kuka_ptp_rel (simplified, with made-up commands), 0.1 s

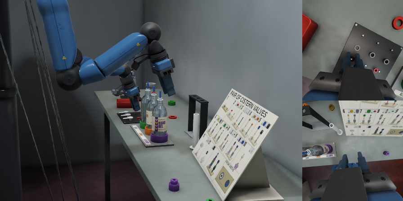R joints 7 2 123 4 -106 -9, 486 -249 1091, 34 2 -94, 7 -100 0, 32. L joints 27 11 69 5 -61 -14, 520 425 860, 33 9 -94, 26 -97 0, 16. Torso joints 845. Base. Camera 49 -1604 1383, 26 94 -23, 97 -26 2

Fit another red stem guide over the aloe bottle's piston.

L: PTP_REL {A1 -1.51, A2 -1.36, A3 4.39, A4 -0.47, A5 -2.93, A6 1.42}
L: GRIP(10.0)
